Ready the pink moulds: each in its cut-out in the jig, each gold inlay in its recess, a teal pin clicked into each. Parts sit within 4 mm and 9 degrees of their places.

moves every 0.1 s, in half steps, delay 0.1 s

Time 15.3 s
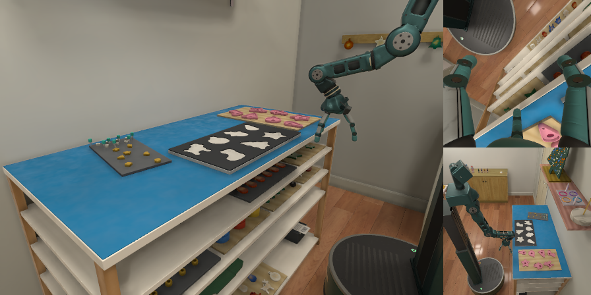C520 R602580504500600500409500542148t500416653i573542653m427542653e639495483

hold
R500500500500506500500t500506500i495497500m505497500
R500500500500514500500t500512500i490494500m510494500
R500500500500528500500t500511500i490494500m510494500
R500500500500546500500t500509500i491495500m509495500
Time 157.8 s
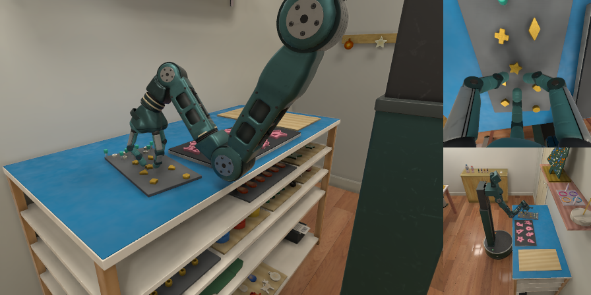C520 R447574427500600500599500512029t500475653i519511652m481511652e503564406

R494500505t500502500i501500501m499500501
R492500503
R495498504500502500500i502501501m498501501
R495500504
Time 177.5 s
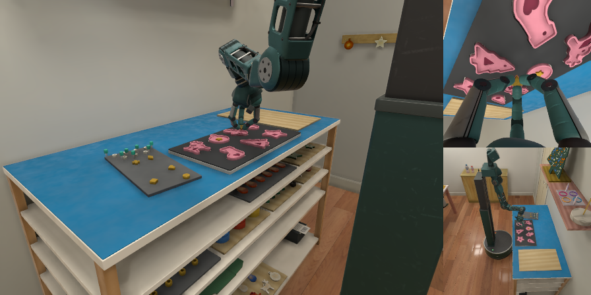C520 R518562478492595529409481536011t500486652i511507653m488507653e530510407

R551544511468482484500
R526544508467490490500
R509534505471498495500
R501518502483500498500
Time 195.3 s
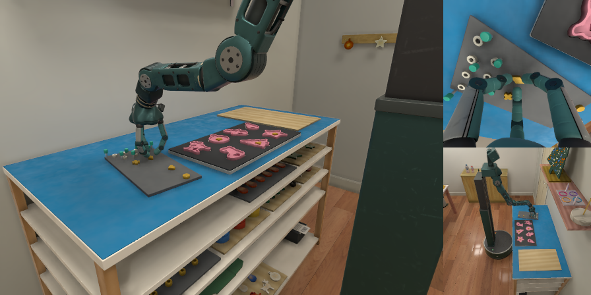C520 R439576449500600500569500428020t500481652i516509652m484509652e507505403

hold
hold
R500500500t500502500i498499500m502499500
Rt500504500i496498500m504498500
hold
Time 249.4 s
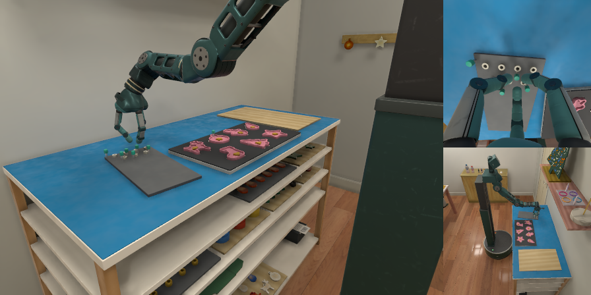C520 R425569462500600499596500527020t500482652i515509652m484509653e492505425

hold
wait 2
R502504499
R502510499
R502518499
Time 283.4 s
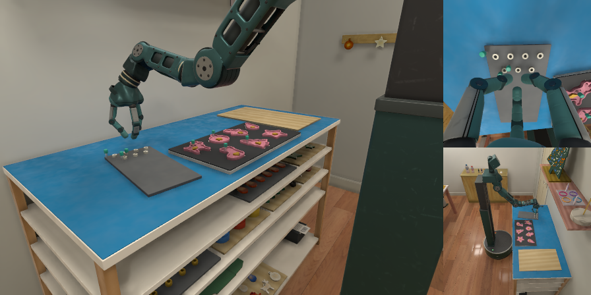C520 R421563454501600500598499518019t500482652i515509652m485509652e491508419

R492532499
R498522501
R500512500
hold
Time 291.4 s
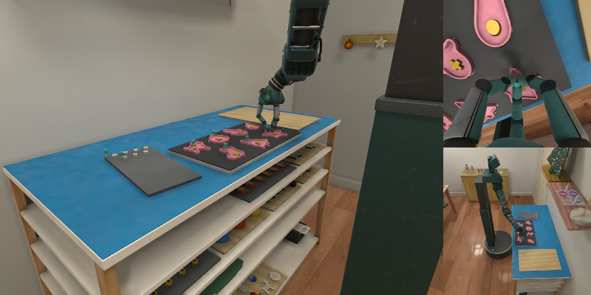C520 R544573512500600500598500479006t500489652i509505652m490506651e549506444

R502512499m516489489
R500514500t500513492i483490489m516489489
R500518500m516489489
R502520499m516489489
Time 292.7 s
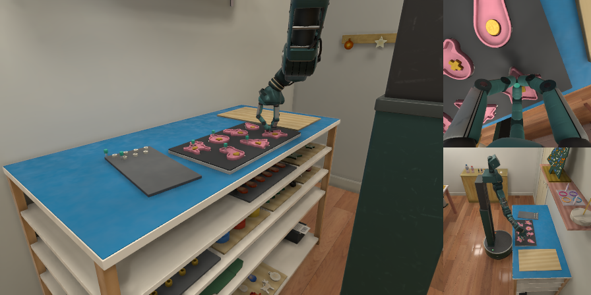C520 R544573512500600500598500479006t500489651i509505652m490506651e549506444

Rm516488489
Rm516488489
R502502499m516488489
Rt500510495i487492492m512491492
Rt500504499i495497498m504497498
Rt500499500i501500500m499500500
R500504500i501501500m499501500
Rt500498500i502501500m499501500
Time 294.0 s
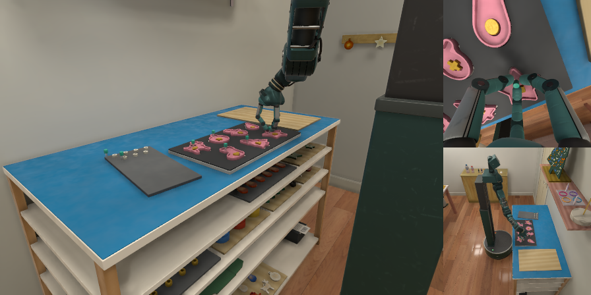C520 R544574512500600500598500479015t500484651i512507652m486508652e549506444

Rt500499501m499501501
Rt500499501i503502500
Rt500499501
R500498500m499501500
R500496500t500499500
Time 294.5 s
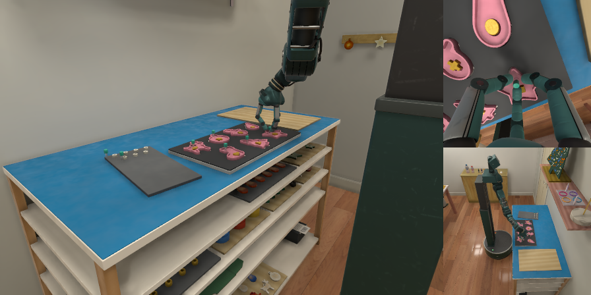C520 R544574512500600500598500479019t500482652i516509652m485509652e549506444

R500488500
R499480498
R496464495
R489452493
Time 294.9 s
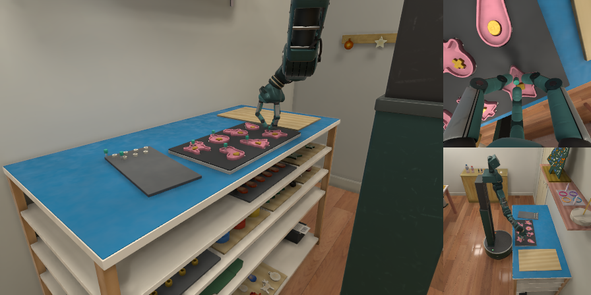C520 R543569512500600500598500479020t500482652i516509652m484509652e549507443

R471456485
R448470475
R421486460
R401496447
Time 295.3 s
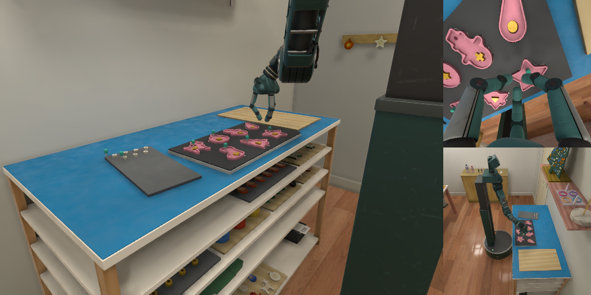C520 R533562506500600500598500479020t500482652i516509652m484509652e543513437

R390500443
R386500441
R388500440
R388500440
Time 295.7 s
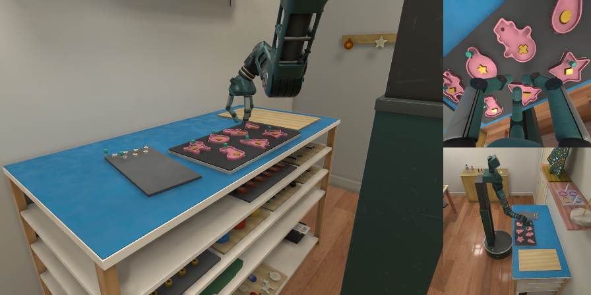C520 R508562494501600500598499479020t500482652i516509652m484509652e533520426

R388500443
R388500443500498503500
R388500440
R388500440
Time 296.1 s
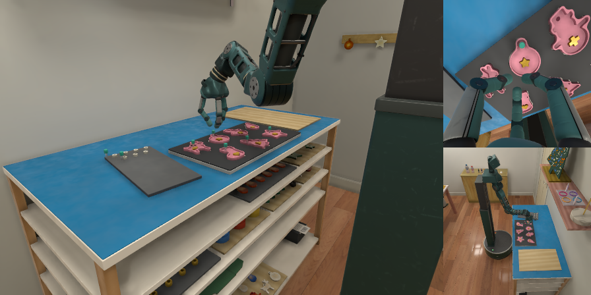C520 R484562481500600500598500480020t500482652i516509652m484509652e525523418

R386500441
R386500441
R386500441
R389500442500498500500
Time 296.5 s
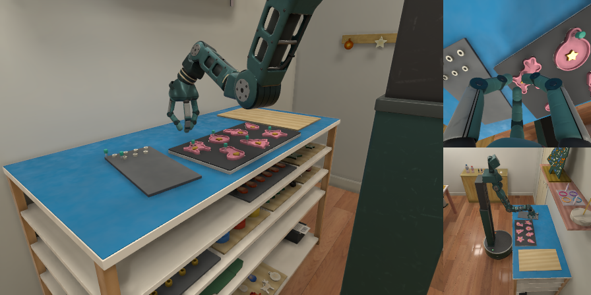C520 R459562468500600500598500480020t500482652i516509652m484509652e515522414

R388500440
R386500441
R389500442
R393500444
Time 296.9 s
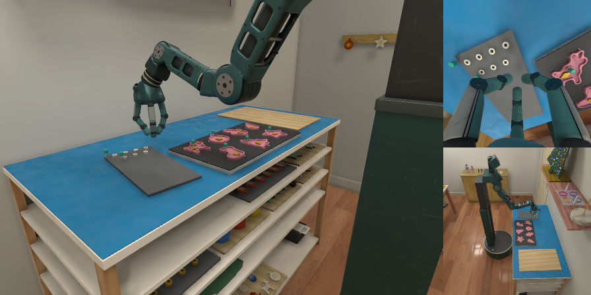C520 R434562455501600500598499481020t500482652i516509652m484509652e502518413

R409502451
R428508462
R454522477
R479532489
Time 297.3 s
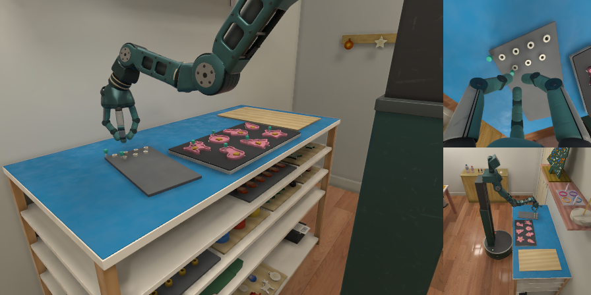C520 R418564447501600500598499481020t500482652i516509652m484509652e492513411

R494530495
R499522498
hold
R501504502
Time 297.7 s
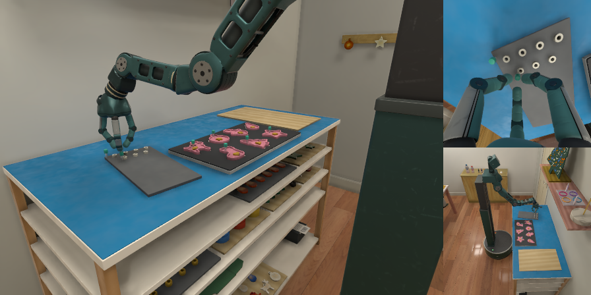C520 R417569446500600500598500481020t500482652i516509652m484509652e492512411

hold
hold
hold
R500498500e500508500
Re498514501
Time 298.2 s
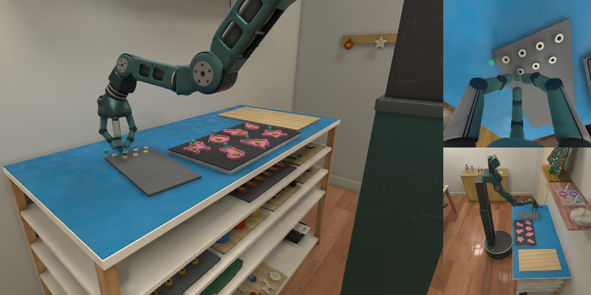C520 R417569447500600500598500481020t500482652i516509652m484509652e492513411

Re498518501
Re498522501
R500498500e497528502
Re497532502
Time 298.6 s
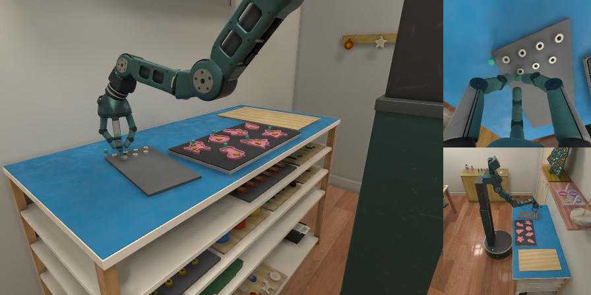C520 R417569447500600500598500481020t500482652i516509652m484509652e492518411

Re495532504
Re495534504
Re494534505
Re491534505
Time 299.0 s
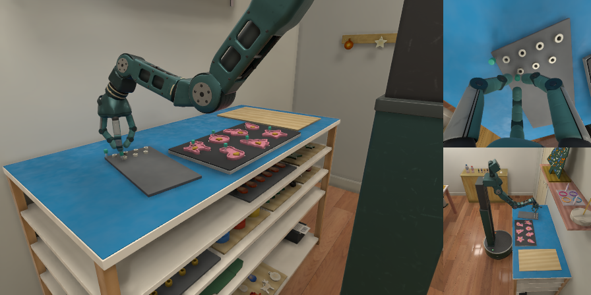C520 R417569447500600500598500481020t500482652i516509652m484509652e491526411

Re491532505
R500500500e491530505
Re494526505
Re494520505
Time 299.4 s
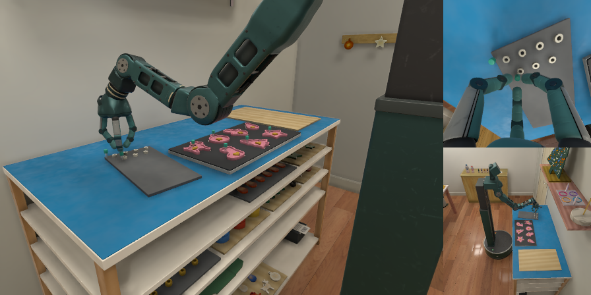C520 R417569447500600500598500481020t500482652i516509652m484509652e489532412

Re495516504
R500502500
hold
hold
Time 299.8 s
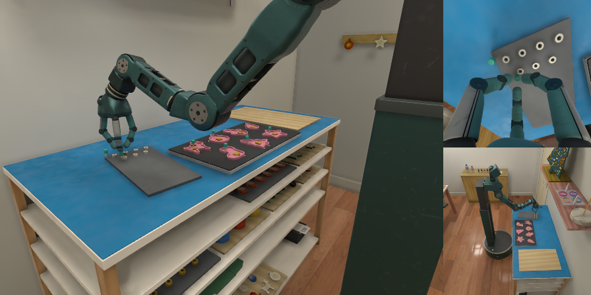C520 R417569447500600500598500481020t500482652i516509652m484509652e489534413

R500500500
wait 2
R500502500
R502506499
R503510498
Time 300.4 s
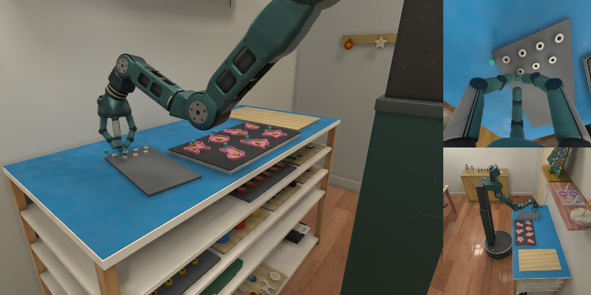C520 R417570447500600500598500481020t500482652i516509652m484509652e489534413

R503518498
R502522499
R500520500
R500514500
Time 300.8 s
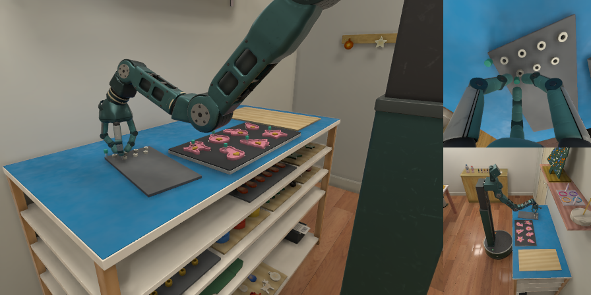C520 R418574446500600500598500481020t500482652i516509652m484509652e490536412

hold
hold
Rt500502500i498499500m502499500
Rt500504500i496498500m504498500
Rt500504500
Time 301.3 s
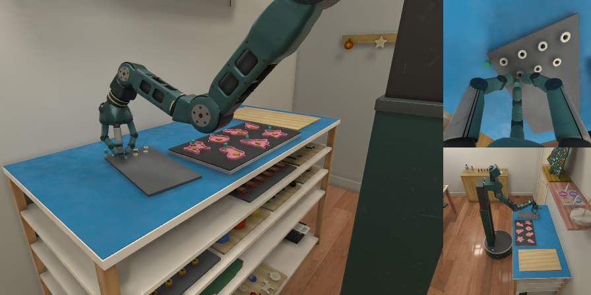C520 R418574446500600500598500481017t500483652i514508652m485508652e490536412

Rt500504500i496498500m504498500
Rt500504500i496498500m504498500
Rt500504500i496498500m504498500
Rt500501500i499499500m501499500
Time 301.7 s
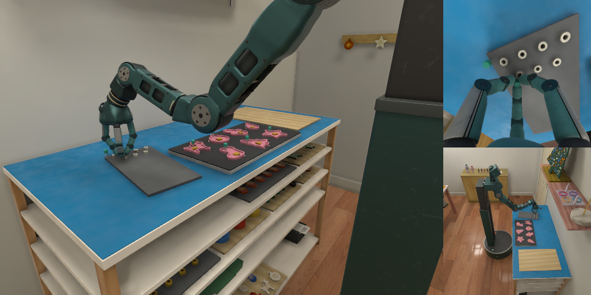C520 R418574446500600500598500481009t500487653i511506653m489506653e490536412

Rt500503498i495497497m505497497
R500502500t500506496i491495494m509495494
Rt500508495i489494493m511494493
Rt500508496
hold
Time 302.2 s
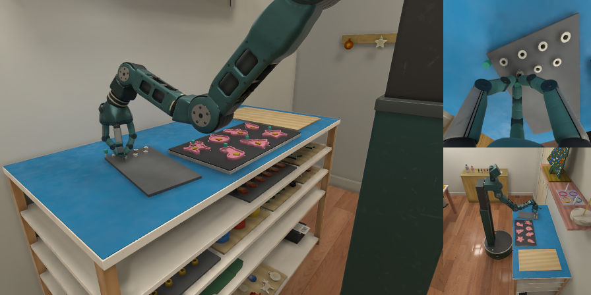C520 R418575446500600500598500481007t500488651i510506652m490506652e490536412

hold
R500490500
R500480500
R501462502
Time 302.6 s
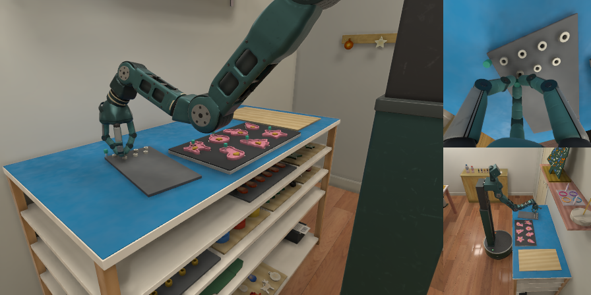C520 R418573446500600500598500481007t500488652i510506652m490506652e490535412

R502448503
R511450511
R524462522
R546480540
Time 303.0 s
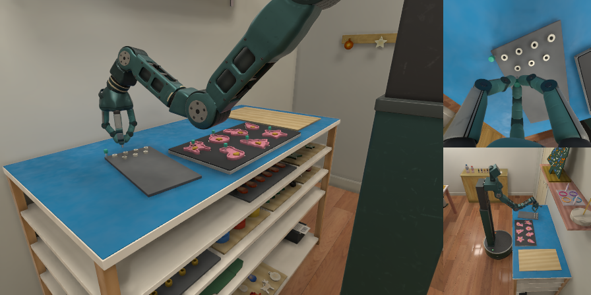C520 R421563449500600500598500481007t500488652i510506652m490506652e489534414

R567492557
R585500571
R593500577
R596500582
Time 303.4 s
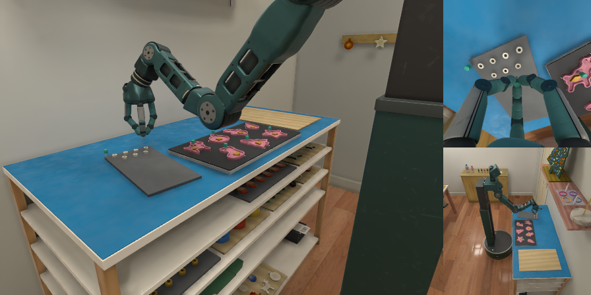C520 R438562463500600500598500481007t500488652i510506652m490506652e498537421

R596500582
R596500582
R596500582
R596500582
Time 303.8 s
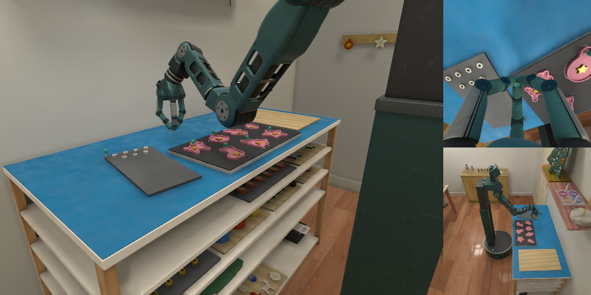C520 R459562481500600500598500481007t500488652i510506652m490506652e508537430

R596500582
R596500582
R596500582
R595500581
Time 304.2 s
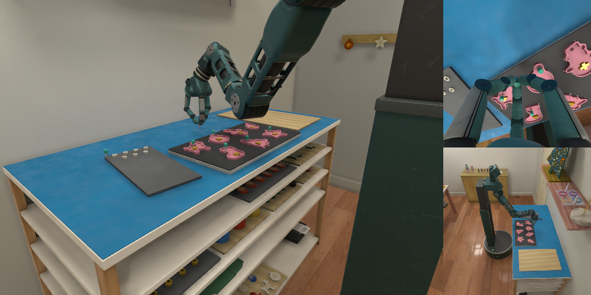C520 R480562499500600500598500481007t500488652i510506652m490506652e518533439

R593500577
R580500567
R564504554
R543516535
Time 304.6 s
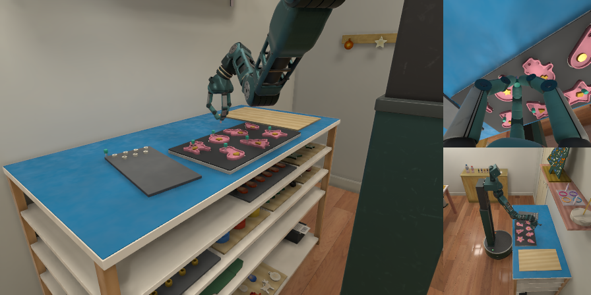C520 R498562513500600499598500481007t500488652i510506652m490506652e526526449

R522528518
R508528507
R501520502
R499510498
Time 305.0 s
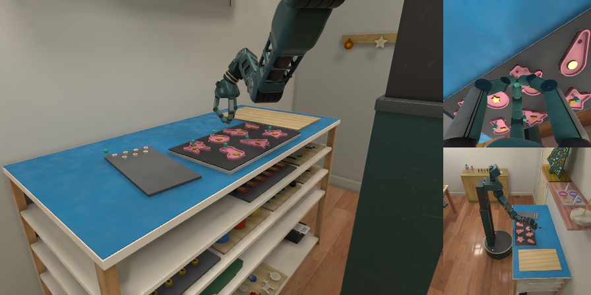C520 R501568516500600500598500481007t500488652i510506652m490506652e528526449

R499504498
hold
hold
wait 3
R501508502t500511494i486491491m514491491
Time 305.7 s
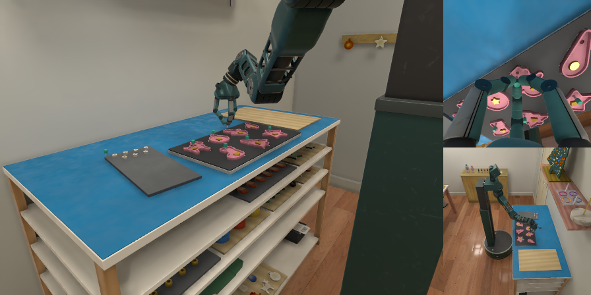C520 R501568516500600500598500481007t500488652i510506652m490506652e528526449

R501514502t500513493i483489489m517489489
R501516502m517489488
R500516500t500513493m517489488
R502514499m517489488
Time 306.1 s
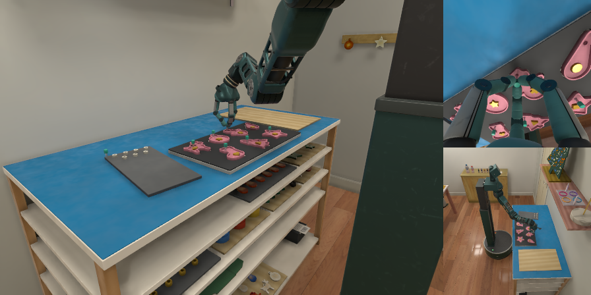C520 R501571516500600500598500481006t500489651i510506652m490506652e528527449

R500508500
R500504500
R500504500
R500506500
